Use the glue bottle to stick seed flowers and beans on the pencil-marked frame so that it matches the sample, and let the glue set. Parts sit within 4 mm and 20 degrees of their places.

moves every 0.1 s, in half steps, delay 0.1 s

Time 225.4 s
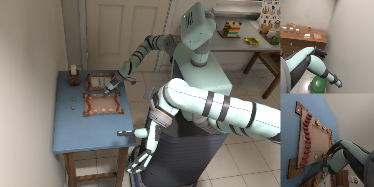C545 R485746494468591526436500423009t515524590i515553592m506537556e545700567 L508634331417555488468472591081t513510603i518411604m503411605e607605339

Rt500501500
R502498500
hold
hold
R500502502
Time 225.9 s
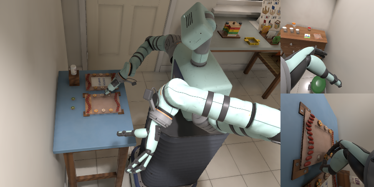C545 R485747494468591526437500423009t515523591i515553592m506537557e546700566 L508634331417555488468472591081t513510603i518411604m503411605e607605339

R502508502
R504516500500498500500
R504520500
R504516502
R502510502i500498499
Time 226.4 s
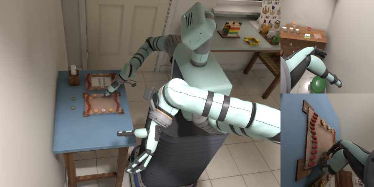C545 R485751494468591526437500422009t515523591i515553592m506537557e547702566 L508634331417555488468472591081t513510603i518411604m503411605e607605339

R502504500t500501500i500499500
Rt500499500i500501500
Rt500498500
Rt500497500i500502500
Rt500497500i500503500
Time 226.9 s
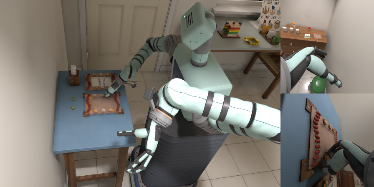C545 R486752494468591526437500422011t514522591i515554592m506537557e547702566 L508634331417555488468472591081t513510603i518411604m503411605e607605339

Rt499495500i499507500m500500501
Rt499495500i499507500m500500503
Ri499506500m500500504
Rt500499500i499504500
Rt501502500i500501500m500500503
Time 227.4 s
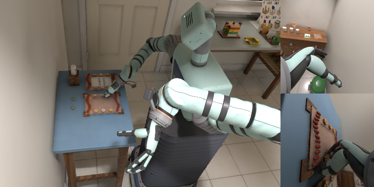C545 R486753494468591526437500422020t513516591i514561591m506537560e547702566 L508634331417555488468472591081t513510603i518411604m503411605e607605339

Ri500497500m500500501
Rm500500498
Rt500502500
Ri500498500m500500497
Rt500502500m500500498
R500490500
R500482500
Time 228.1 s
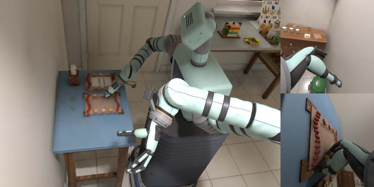C545 R486752494468591526437500422015t514520591i514558591m506537558e547702566 L508634331417555488468472591081t513510603i518411604m503411605e607605339

R502468500t500499500i500502500m500500504
R502456502t500497500i500504500
R502454502t499492500i499509500
R500456498t498492500i499508500
R491458493500496500500t498494500
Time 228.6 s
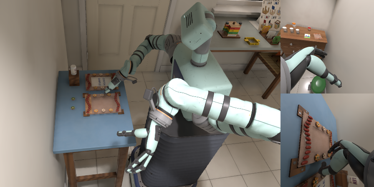C545 R485742494468591526437500422025t513514591i513566591m506537562e544697568 L508634331417555488468472591081t513510603i518411604m503411605e607605339

R482460486498490500500t500497500
R471458475498484500500
R462458468500482500500
R462462470500482500500
R469470475500484500500
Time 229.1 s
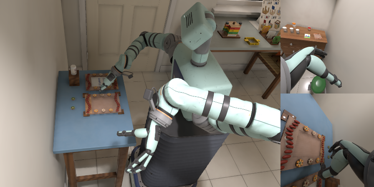C545 R477731487465591521449500414029t513511591i513568591m506537562e533692565 L507634331417555488468472591081t513510603i518411604m503411605e607605339

R480478482500488500500
R489486489498492500500
R495492495
hold
hold
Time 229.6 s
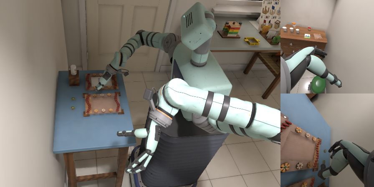C545 R473728484464591518454499411029t513511591i513568591m506537562e529690564 L508634331417555488468472591081t513510603i518411604m503411605e607605339

hold
hold
hold
hold
hold
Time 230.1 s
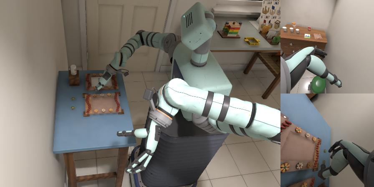C545 R473729484463591518454499411029t513511591i513568591m506537562e529690564 L508634331417555488468472591081t513510603i518411604m503411605e607605339

hold
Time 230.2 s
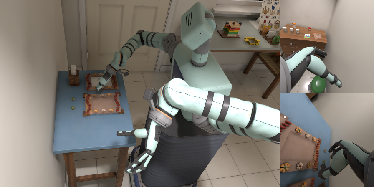C545 R473729484463591518454499411029t513511591i513568591m506537562e529690564 L508634331417555488468472591081t513510603i518411604m503411605e607605339

hold
hold
hold
hold
hold
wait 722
done
